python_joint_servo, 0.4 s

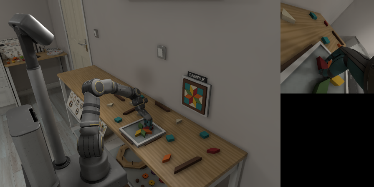R joints -61 37 -40 96 -14 72 119, 447 96 30, 0 -5 -100, 0 -100 5, 16, tips 12 17 105, 12 56 106, 6 36 55. Torso joints 439. Base. Camera -151 -742 764, 49 75 -44, 82 -57 -5
arm.servo_j([-1.060, 0.644, -0.705, 1.678, -0.244, 1.258, 2.085])
arm.gripper.move(0.016)
arm.move_thumb(0.012, 0.017, 0.105)
arm.move_index(0.012, 0.056, 0.106)
arm.move_middle(0.006, 0.036, 0.055)
torso.move(0.439)
base.move(0.000, 0.000, 0.000)

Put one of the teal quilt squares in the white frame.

arm.servo_j([-1.051, 0.602, -0.730, 1.653, -0.259, 1.317, 2.061])
arm.gripper.move(0.034)
arm.move_thumb(0.012, 0.004, 0.105)
arm.move_index(0.012, 0.071, 0.105)
arm.move_middle(0.005, 0.036, 0.059)
